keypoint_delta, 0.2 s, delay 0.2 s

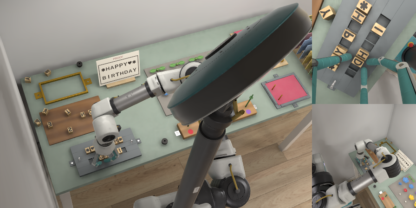R -43 1544 629, -4 100 2, 41 3 -91, 30, tips 0 -38 200, 11 7 199, -11 7 200. Base. Camera 1572, 10 86 50, 99 -11 0

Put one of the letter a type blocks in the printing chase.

R516455559504502499498501497t500500500i500500500m500500500
